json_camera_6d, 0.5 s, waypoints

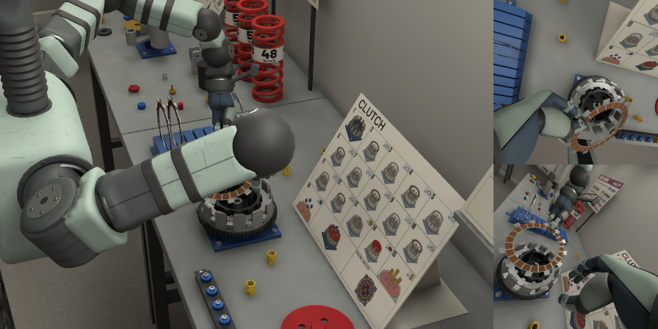R 27 30 1468, -7 71 70, 35 -64 69, 30, tips 13 18 104, 20 60 105, 5 61 105, -8 34 56. L -44 -44 1625, -4 84 -54, -14 -54 -83, 0, tips 13 -34 105, 20 -43 106, 6 -44 104, -8 -36 47. Base. Camera 1054, -1 -82 -57
{"right": {"position": [0.027, 0.030, 1.468], "rotation": [-0.935, -0.293, 0.200, 0.347, -0.638, 0.688], "gripper": 0.030, "thumb": [0.013, 0.018, 0.104], "index": [0.020, 0.060, 0.105], "middle": [0.005, 0.061, 0.105], "ring": [-0.008, 0.034, 0.056]}, "left": {"position": [-0.044, -0.044, 1.625], "rotation": [0.988, -0.041, -0.146, -0.145, -0.538, -0.831], "gripper": 0.000, "thumb": [0.013, -0.034, 0.105], "index": [0.020, -0.043, 0.106], "middle": [0.006, -0.044, 0.104], "ring": [-0.008, -0.036, 0.047]}, "base": [0.000, 0.000, 0.000]}

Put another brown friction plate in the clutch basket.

{"right": {"position": [0.027, 0.030, 1.468], "rotation": [-0.934, -0.293, 0.207, 0.351, -0.633, 0.690], "gripper": 0.030, "thumb": [0.013, 0.018, 0.104], "index": [0.020, 0.061, 0.106], "middle": [0.005, 0.061, 0.105], "ring": [-0.008, 0.035, 0.055]}, "left": {"position": [-0.025, -0.024, 1.633], "rotation": [0.999, -0.042, 0.034, -0.003, -0.661, -0.750], "gripper": 0.000, "thumb": [0.019, -0.069, 0.084], "index": [0.015, -0.025, 0.097], "middle": [0.003, -0.030, 0.095], "ring": [-0.008, -0.035, 0.047]}, "base": [0.000, 0.000, 0.000]}
